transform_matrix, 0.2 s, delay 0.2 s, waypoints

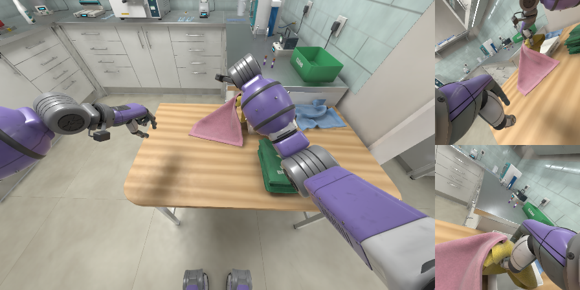R 673 -127 948, 13 -8 -99, 86 -48 15, 7, tips 17 32 124, 16 63 124, 7 45 63, -10 43 56. L 517 236 942, 18 -11 -98, -85 49 -21, 13, tips 15 -27 124, 16 -67 126, 6 -43 74, -10 -40 66. Base. Head 0 52. Camera 161 0 1308, 62 0 -78, 0 -100 0
right matrix: 0.488 0.863 0.129 0.673 0.873 -0.481 -0.084 -0.127 -0.011 0.154 -0.988 0.948; gripper: 0.007; thumb: 0.017 0.032 0.124; index: 0.016 0.063 0.124; middle: 0.007 0.045 0.063; ring: -0.010 0.043 0.056
left matrix: -0.504 -0.846 0.175 0.517 -0.864 0.492 -0.107 0.236 0.005 -0.205 -0.979 0.942; gripper: 0.013; thumb: 0.015 -0.027 0.124; index: 0.016 -0.067 0.126; middle: 0.006 -0.043 0.074; ring: -0.010 -0.040 0.066
base: 0.000 0.000 0.000
head: -0.002 0.902

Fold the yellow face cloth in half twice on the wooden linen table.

right matrix: 0.501 0.853 0.145 0.686 0.866 -0.492 -0.090 -0.146 -0.005 0.171 -0.985 0.947; gripper: 0.000; thumb: 0.016 0.041 0.121; index: 0.017 0.055 0.122; ring: -0.010 0.042 0.056
left matrix: -0.504 -0.846 0.175 0.516 -0.864 0.492 -0.107 0.236 0.005 -0.205 -0.979 0.942; index: 0.015 -0.066 0.126; middle: 0.006 -0.044 0.074
